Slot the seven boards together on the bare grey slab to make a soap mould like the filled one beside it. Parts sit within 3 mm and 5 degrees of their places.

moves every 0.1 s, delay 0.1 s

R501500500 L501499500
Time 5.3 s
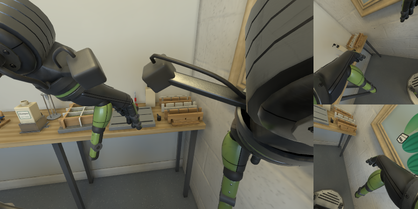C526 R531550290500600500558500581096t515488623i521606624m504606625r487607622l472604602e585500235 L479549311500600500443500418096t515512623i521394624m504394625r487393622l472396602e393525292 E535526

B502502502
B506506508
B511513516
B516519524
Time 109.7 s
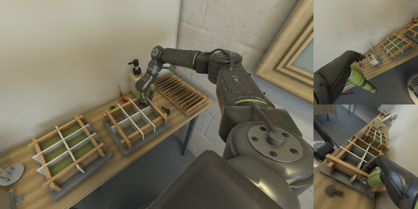C548 R490626373507599485421496439007t516532625i524555626m506554626r489543556l478542551e553563347 L413541231500600500565500424096t515512623i521394624m504394625r487393622l472396602e409518143 E459547

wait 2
R500499500
R500498500
R500496500
R500493500
R500490499499500499500
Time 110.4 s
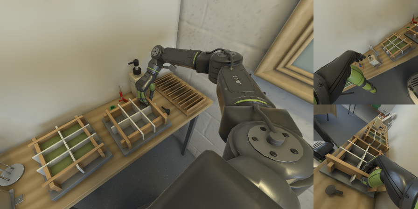C548 R491625373507599485421496439007t515532625i524555626m506554626r489543556l478542551e554562347 L413541231500600499565499424096t515512623i521394624m504394625r487393622l472396602e410518143 E459547

R500489499497499498500
R499489501496499498500e490495502
R498489501495499498500e488495502
R498488501496499498500
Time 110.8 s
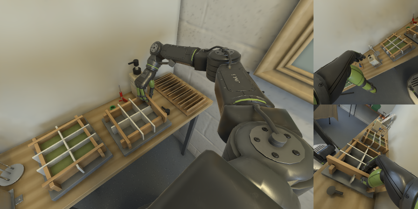C548 R490620373509597480422495438007t515532625i524555626m506554626r489543556l478542551e550560348 L413541231500600499565500424096t515512623i521394624m504394625r487393622l472396602e410518143 E459547

R500487500497500498500
R500487499
R500489499
R500491499
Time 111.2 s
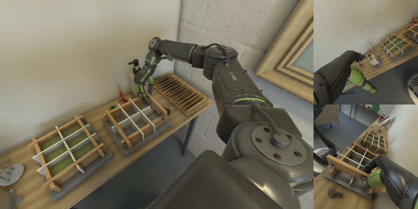C548 R490616374511597477422494438007t515532625i524555626m506554626r489543556l478542551e549559348 L413541231500600499565499424096t515512623i521394624m504394625r487393622l472396602e410518143 E459547

R500493499
hold
hold
hold
hold
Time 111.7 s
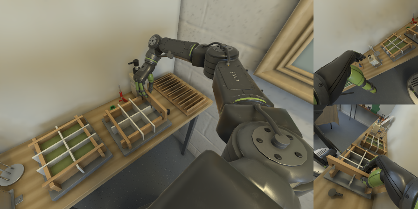C548 R490614374511597477422494438007t515532625i524555626m506554626r489543556l478542551e549558348 L413541231500600499565499424096t515512623i521394624m504394625r487393622l472396602e410518143 E459547

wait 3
R500500500499499500500
R500502500498499500500
R500505500498499499500
R500509500497499499500
R500512500
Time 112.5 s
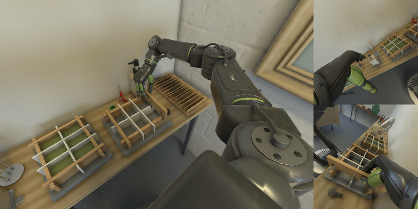C548 R490616374512596474423493437007t515532625i524555626m506554626r489543556l478542551e546560348 L413541231500600499565500424096t515512623i521394624m504394625r487393622l472396602e410518143 E459547

R500513500
R501513499500500499500
R501512499
R500510499
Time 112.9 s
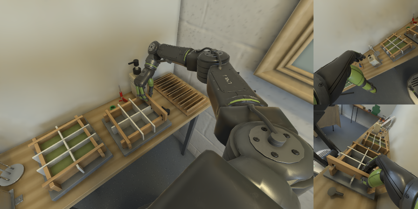C548 R490623374513595473423493437007t515532625i524555626m506554626r489543556l478542551e544563348 L413541231500600499565499424096t515512623i521394624m504394625r487393622l472396602e410518143 E459547

R500508499
R500505500
R500502500
hold
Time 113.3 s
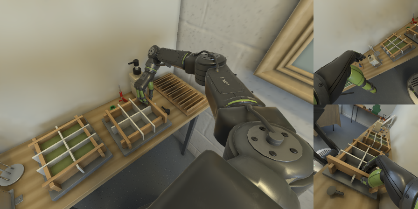C548 R490626374513595473423493437007t515532625i524555626m506554626r489543556l478542551e543565348 L413541231500600499565499424096t515512623i521394624m504394625r487393622l472396602e410518143 E459547

hold
hold
R501499499
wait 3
R500500499
R500501499
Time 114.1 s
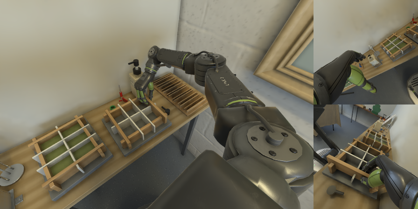C548 R490626374513595473423493437007t515532625i524555626m506554626r489543556l478542551e543565348 L413541231500600499565499424096t515512623i521394624m504394625r487393622l472396602e410518143 E459547

R500503499
R500505500
R500506500
R500506499t500510497i499496498m499495497
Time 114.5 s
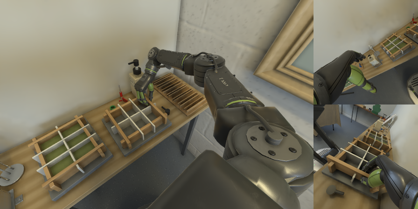C548 R490629374513595473423493437007t515532625i524555626m506554626r489543556l478542551e542566348 L413541231500600499565499424096t515512623i521394624m504394625r487393622l472396602e410518143 E459547

R500504499500499500500t500504499i500499499m500498499
R500502500t500499500i500501500m500501500
Rt500497500i500503500m500503500
Rt500495500i500505500m500505500
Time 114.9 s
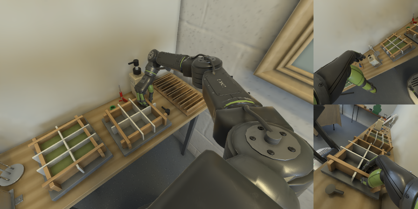C548 R490631374513595473423493436010t516531625i525556626m506555626r489543556l478542551e541567348 L413541231500600499565500424096t515512623i521394624m504394625r487393622l472396602e410518143 E459547

Rt500490500i499513500m500514500r500498503l501499504
Rt500495500i499510500m500511500r501497504l500499503
Rt499500500r500499505l501498506
Rt500503500i500501500r500500503l500499503
